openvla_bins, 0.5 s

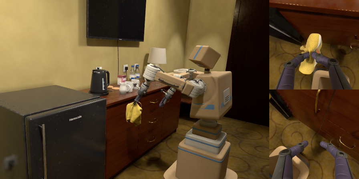R 244 152 1965, -57 80 18, 2 -21 98, 33, tips 0 -25 146, 0 24 146. L 9 108 1645, -44 82 37, 42 -18 89, 0, tips 0 0 144, 0 -17 145. Base. Camera 1232, 5 -97 -22

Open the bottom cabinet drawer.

126 166 137 128 128 128 65 128 128 128 128 128 128 126 166 137 128 128 128 0 128 128 128 128 128 128 128 128 128
